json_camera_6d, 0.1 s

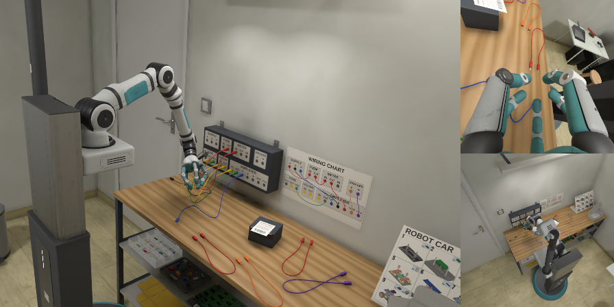R -165 146 1755, 18 84 -52, -98 20 -3, 42, tips 0 -29 146, 28 -9 146, 17 23 147, -17 23 147, -27 -9 147. Base. Camera 1688, 9 -94 -34
{"arm": {"position": [-0.165, 0.146, 1.755], "rotation": [-0.074, -0.511, -0.856, -0.980, 0.196, -0.032], "gripper": 0.042, "thumb": [0.000, -0.029, 0.146], "index": [0.028, -0.009, 0.146], "middle": [0.017, 0.023, 0.147], "ring": [-0.017, 0.023, 0.147], "little": [-0.027, -0.009, 0.147]}, "base": [0.000, 0.000, 0.000]}

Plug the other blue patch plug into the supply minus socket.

{"arm": {"position": [-0.180, 0.161, 1.752], "rotation": [-0.221, -0.517, -0.827, -0.975, 0.095, 0.200], "gripper": 0.043, "thumb": [0.000, -0.029, 0.147], "index": [0.028, -0.009, 0.147], "middle": [0.017, 0.024, 0.147], "ring": [-0.018, 0.023, 0.146], "little": [-0.028, -0.009, 0.147]}, "base": [0.000, 0.000, 0.000]}
